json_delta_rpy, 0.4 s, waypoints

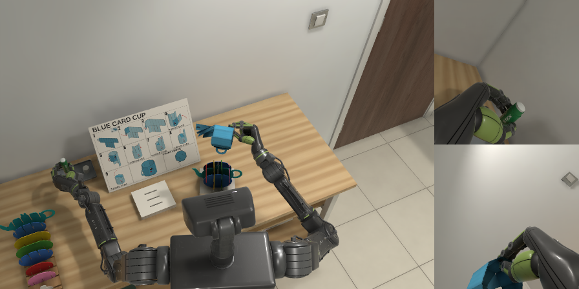R 569 -80 376, 38 92 7, 85 -38 35, 0, tips 15 40 124, 24 49 125, 6 51 125, -10 43 56, -22 42 51. L 610 584 122, 97 9 -21, 9 -100 0, 20, tips 15 -29 124, 24 -64 125, 7 -65 126, -10 -42 57, -22 -41 52. Base. Camera -498 86 1643, 62 -7 -79, -7 -100 3

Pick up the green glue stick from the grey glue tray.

{"right": {"position": {"x": 0.0, "y": -0.1, "z": 0.0}, "thumb": {"thumb_x": 8.1, "thumb_y": 35.4, "thumb_z": -20.0}, "index": {"index_x": -6.7, "index_y": -20.1, "index_z": -10.0}, "middle": {"middle_x": -1.2, "middle_y": -18.6, "middle_z": -12.0}, "ring": {"ring_x": -0.1, "ring_y": 0.3, "ring_z": -0.1}, "little": {"little_x": 0.4, "little_y": 0.0, "little_z": -0.1}}, "left": {"position": {"x": -67.0, "y": -35.8, "z": 100.9}, "rotation": {"roll": 1.6, "pitch": 0.1, "yaw": -0.7}, "grip": 0.06, "thumb": {"thumb_x": 0.3, "thumb_y": -6.2, "thumb_z": -1.0}, "index": {"index_x": -0.9, "index_y": 3.4, "index_z": -1.2}, "middle": {"middle_x": -0.2, "middle_y": 4.0, "middle_z": -1.3}, "ring": {"ring_x": -0.2, "ring_y": -0.2, "ring_z": -0.3}, "little": {"little_x": 0.8, "little_y": 0.9, "little_z": 0.7}}, "base": {"forward": 0.0, "left": 0.1, "turn_left": 0.0}}
